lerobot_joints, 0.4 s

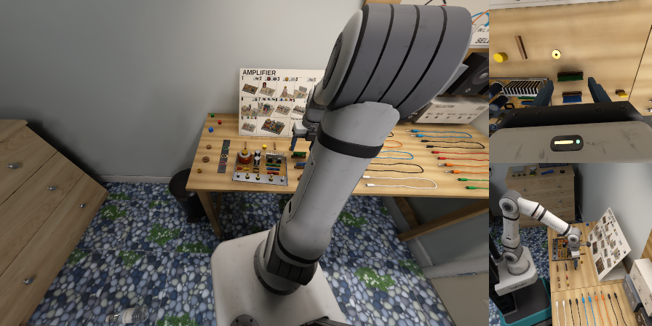R joints 32 10 118 0 53 -17, 418 -223 62, -1 0 -100, -26 -96 0, 68. Torso joints 305. Base. Head -14 50. Camera -2 131 552, 62 -15 -77, -24 -97 0
{"j1.pos": 31.9, "j2.pos": 10.1, "j3.pos": 117.6, "j4.pos": -0.1, "j5.pos": 52.6, "j6.pos": -16.6, "grip.pos": 62, "t1.pos": 305.0, "forward.pos": 0.0, "left.pos": 0.0, "turn_left.pos": 0.0, "pan.pos": -13.9, "tilt.pos": 50.1}

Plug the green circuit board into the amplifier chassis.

{"j1.pos": 31.8, "j2.pos": 10.3, "j3.pos": 117.8, "j4.pos": 0.0, "j5.pos": 52.3, "j6.pos": -16.0, "grip.pos": 62, "t1.pos": 305.0, "forward.pos": 0.1, "left.pos": 0.0, "turn_left.pos": 0.0, "pan.pos": -13.9, "tilt.pos": 50.1}
